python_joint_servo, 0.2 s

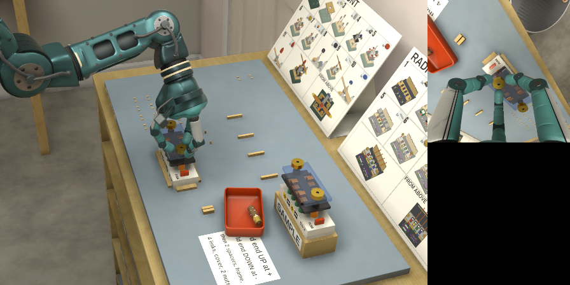R joints 13 26 72 -39 -92 -101, 507 -171 940, 0 1 -100, 10 100 1, 29, tips 0 -23 152, 19 11 151, -20 11 152. Torso joints 824. Base. Camera -174 -954 1737, 56 57 -61, 72 -69 2
arm.servo_j([0.234, 0.460, 1.255, -0.681, -1.601, -1.770])
arm.gripper.move(0.029)
arm.move_thumb(0.000, -0.023, 0.152)
arm.move_index(0.019, 0.011, 0.151)
arm.move_middle(-0.020, 0.011, 0.152)
torso.move(0.824)
base.move(0.000, 0.000, 0.000)

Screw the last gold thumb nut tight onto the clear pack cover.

arm.servo_j([0.256, 0.353, 1.424, -0.568, -1.368, -2.184])
arm.gripper.move(0.031)
arm.move_thumb(0.000, -0.024, 0.153)
arm.move_index(0.021, 0.012, 0.152)
arm.move_middle(-0.021, 0.011, 0.152)
